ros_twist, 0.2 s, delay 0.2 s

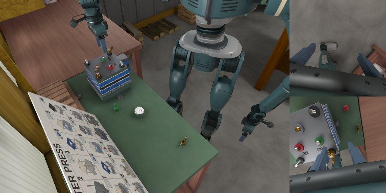R 303 -412 1037, 0 0 -100, -53 -85 0, 52. L 97 327 495, -1 -1 -100, 99 -17 -1, 110. Camera 853 134 1533, -55 -35 -75, -46 88 -7

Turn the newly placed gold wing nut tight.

right_twist: {linear: {x: -0.089, y: 0.012, z: -0.001}, angular: {x: -0.03, y: -0.02, z: 0.55}}
right_gripper: {position: 0.051}
left_twist: {linear: {x: 0.000, y: 0.000, z: 0.000}, angular: {x: 0.00, y: 0.00, z: 0.00}}
left_gripper: {position: 0.110}
